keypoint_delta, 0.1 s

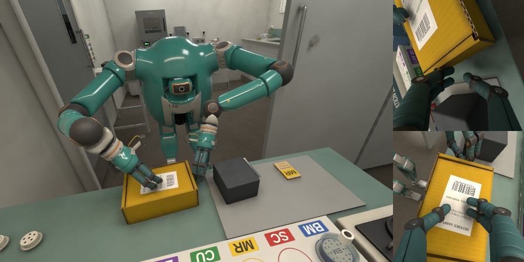R -156 410 420, 52 84 15, 49 -15 -86, 29, tips 0 -23 145, 12 23 147, -12 22 146. L -11 453 467, -22 78 -59, 26 63 73, 16, tips 0 17 145, 12 -15 147, -12 -15 146. Base. Camera 504, -3 51 86, 100 5 0

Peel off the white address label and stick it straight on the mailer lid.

R499497500495501506501501498t500497501i500500500m500502503 L500500499501503503499497496t500500500i500499500m500500500 B500500500
